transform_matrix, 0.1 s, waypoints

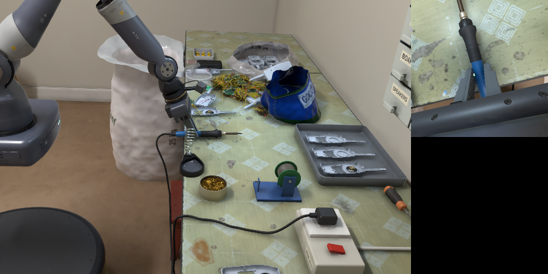R 581 72 16, 42 0 -91, -1 -100 0, 18. Camera 546 -1046 620, 6 87 -48, 100 -4 5
matrix: 0.906 -0.007 0.423 0.581 -0.008 -1.000 0.000 0.072 0.422 -0.003 -0.906 0.016; gripper: 0.018

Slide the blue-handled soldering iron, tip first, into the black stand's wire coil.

matrix: 0.920 -0.067 0.385 0.581 -0.084 -0.996 0.028 0.071 0.382 -0.058 -0.922 0.056; gripper: 0.000
